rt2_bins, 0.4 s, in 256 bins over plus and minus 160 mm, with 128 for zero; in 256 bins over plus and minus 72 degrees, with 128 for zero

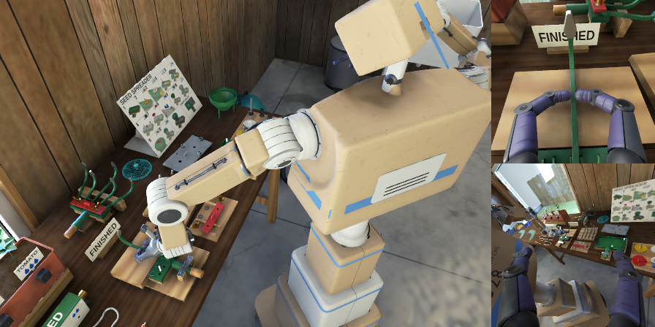R 339 -123 1351, 7 91 -40, 86 -26 -44, 126, tips 0 -74 146, 0 74 147. L 257 648 868, 55 52 -65, 70 -72 1, 5, tips 0 11 130, 0 -11 131. Base. Camera -516 578 1955, 66 -27 -71, -39 -92 -1

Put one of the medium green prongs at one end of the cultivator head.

0 128 128 128 128 128 128 0 128 128 128 128 128 128 117 115 180 128 128 128 239 128 129 128 128 127 128 128 128 128
